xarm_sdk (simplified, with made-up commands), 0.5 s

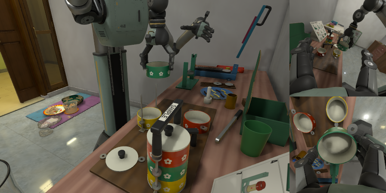R 451 -123 945, -1 1 -100, -91 -42 0, 96, tips 0 -59 145, 23 49 147, 0 55 146, -23 52 147. L 437 191 1061, 36 -93 -7, -89 -36 28, 126, tips 0 76 145, 23 -74 147, 0 -74 147, -23 -74 147. Camera 904 -617 1107, -67 62 -41, 69 73 -2
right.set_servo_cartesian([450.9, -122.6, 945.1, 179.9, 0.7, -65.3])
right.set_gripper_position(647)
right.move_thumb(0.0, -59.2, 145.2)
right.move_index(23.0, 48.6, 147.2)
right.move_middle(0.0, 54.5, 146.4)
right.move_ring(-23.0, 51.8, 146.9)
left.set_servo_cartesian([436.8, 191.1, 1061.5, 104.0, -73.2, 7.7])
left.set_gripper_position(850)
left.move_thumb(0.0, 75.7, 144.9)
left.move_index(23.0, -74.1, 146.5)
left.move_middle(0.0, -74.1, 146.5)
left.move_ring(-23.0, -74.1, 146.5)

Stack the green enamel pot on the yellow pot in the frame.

right.set_servo_cartesian([470.3, -206.0, 935.8, 180.4, 0.3, -38.5])
right.set_gripper_position(550)
right.move_thumb(0.0, -40.2, 146.0)
right.move_index(23.0, 41.7, 147.2)
right.move_middle(0.0, 39.0, 146.7)
right.move_ring(-23.0, 40.3, 147.1)
left.set_servo_cartesian([437.1, 190.1, 1061.6, 104.3, -73.3, 7.5])
